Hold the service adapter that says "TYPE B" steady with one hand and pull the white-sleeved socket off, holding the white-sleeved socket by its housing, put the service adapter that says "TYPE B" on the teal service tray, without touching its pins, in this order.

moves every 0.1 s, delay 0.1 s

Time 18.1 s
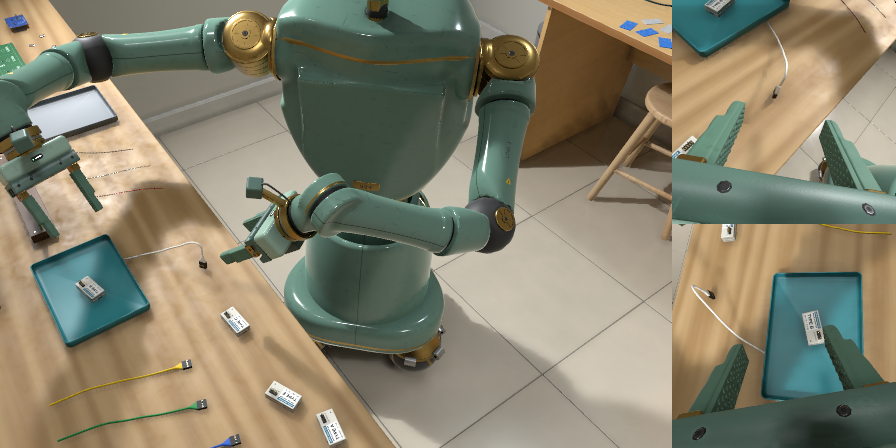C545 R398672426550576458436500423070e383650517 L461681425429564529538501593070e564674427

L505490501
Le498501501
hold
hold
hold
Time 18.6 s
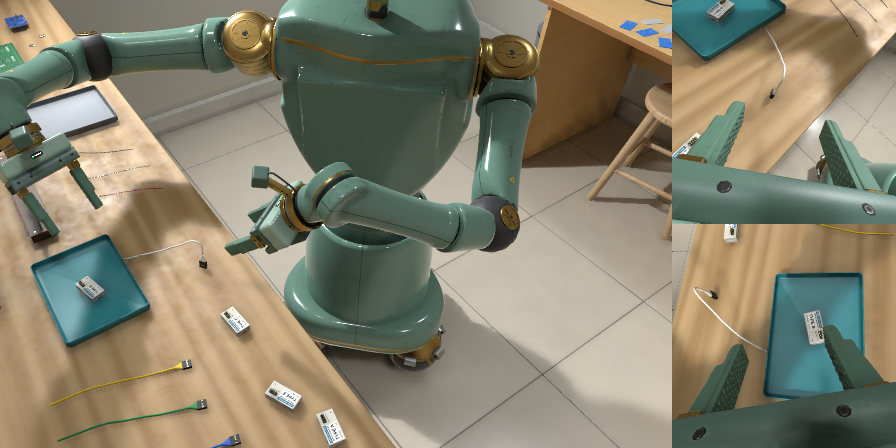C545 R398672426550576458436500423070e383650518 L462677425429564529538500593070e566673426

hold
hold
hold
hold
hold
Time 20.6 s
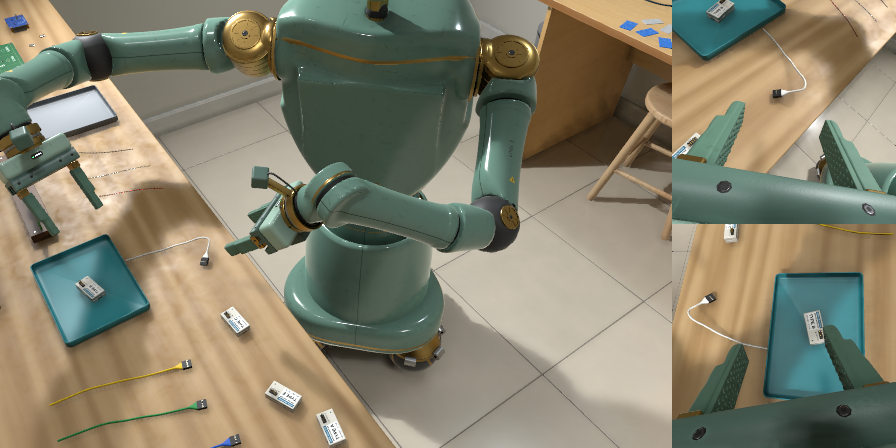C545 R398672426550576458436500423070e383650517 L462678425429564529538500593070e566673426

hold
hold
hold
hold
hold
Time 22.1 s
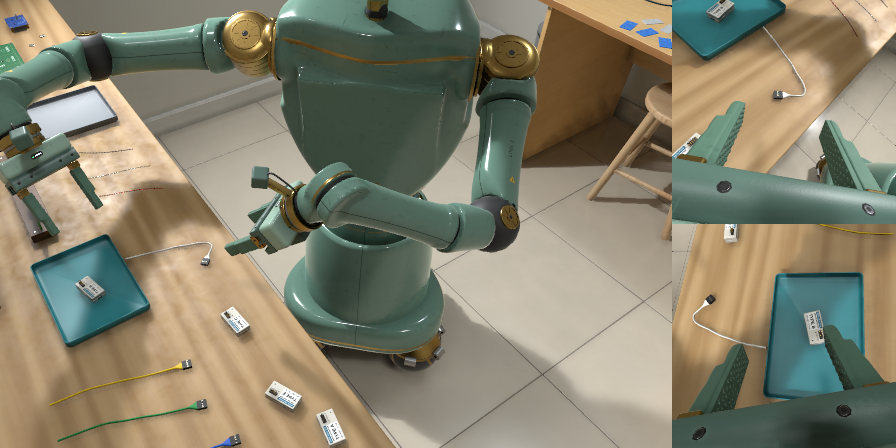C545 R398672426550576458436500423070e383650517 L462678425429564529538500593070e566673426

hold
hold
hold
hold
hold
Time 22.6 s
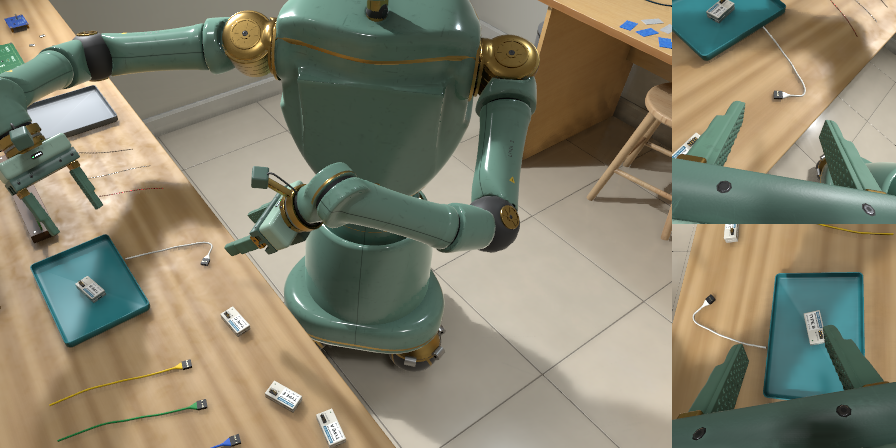C545 R398672426550576458436500423070e383650517 L462678425429564529538500593070e566673426

done
